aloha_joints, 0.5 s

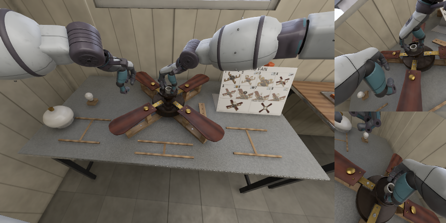R joints 132 24 -115 95 85 -34 25, 768 100 195, 1 0 -100, 61 79 1, 43, tips 21 26 153, 34 90 154, 9 90 155. L joints 144 68 -116 130 62 -65 67, 640 263 274, 0 0 -100, -100 3 0, 16, tips 24 -32 133, 26 -83 135, 9 -54 93. Torso joints 429. Base. Camera 216 13 620, 66 11 -75, 16 -99 0
[2.512, 1.190, -2.023, 2.265, 1.083, -1.139, 1.174, 0.13, 0.024, -0.032, 0.133, 0.026, -0.083, 0.135, 0.009, -0.054, 0.093, 2.299, 0.414, -2.011, 1.664, 1.488, -0.600, 0.430, 0.36, 0.021, 0.026, 0.153, 0.034, 0.090, 0.154, 0.009, 0.090, 0.155, 0.429, 0.000, 0.000, 0.000]

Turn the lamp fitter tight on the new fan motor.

[2.511, 1.191, -2.024, 2.264, 1.082, -1.137, 1.173, 0.13, 0.024, -0.032, 0.133, 0.026, -0.083, 0.135, 0.009, -0.054, 0.093, 2.008, 0.435, -1.613, 1.457, 1.869, -0.925, -0.570, 0.36, 0.021, 0.026, 0.153, 0.034, 0.090, 0.154, 0.009, 0.090, 0.155, 0.430, 0.000, 0.000, 0.000]
